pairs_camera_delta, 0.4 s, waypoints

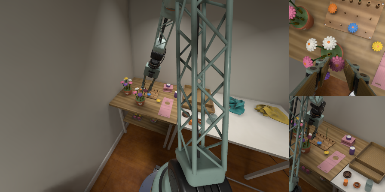R 15 -64 913, -24 70 67, 95 30 2, 42. Base. Head -28 40. Camera 740, 0 -77 -64

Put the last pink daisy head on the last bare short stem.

position x=-2 y=+7 z=+7 rotation rx=+0.1 ry=-0.1 rz=-0.1 grip=-1 | base forward=+0 left=+0 turn_left=+0.0
